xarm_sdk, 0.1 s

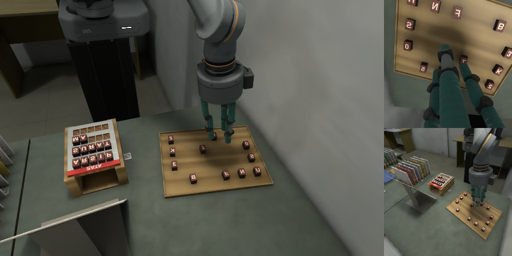R 625 272 107, 6 14 -99, 74 -67 -5, 39. Camera 1000 28 562, -65 27 -71, 34 94 5
arm.set_servo_cartesian([625.4, 271.8, 106.9, -176.8, -8.2, 47.2])
arm.set_gripper_position(256)

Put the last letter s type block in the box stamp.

arm.set_servo_cartesian([642.1, 314.8, 95.6, -170.0, -9.6, 26.3])
